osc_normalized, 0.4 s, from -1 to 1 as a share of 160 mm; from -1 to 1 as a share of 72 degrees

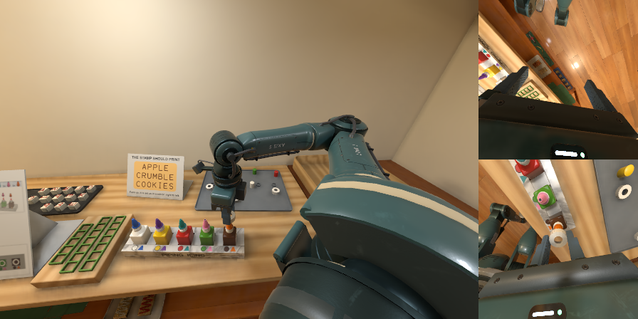R 313 -271 154, 0 0 -100, 49 -87 0, 32. L 316 156 280, 0 0 -100, 0 100 0, 110. Base. Head -48 31. Camera 89 -67 518, 57 -63 -52, -74 -67 0

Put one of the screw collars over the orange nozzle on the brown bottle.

[0.000, 0.001, -0.032, 0.000, 0.000, 0.000, 1.00, 0.000, 0.000, 0.000, 0.000, 0.000, 0.000, -1.00, 0.000, 0.000, 0.000, 0.000, 0.000]
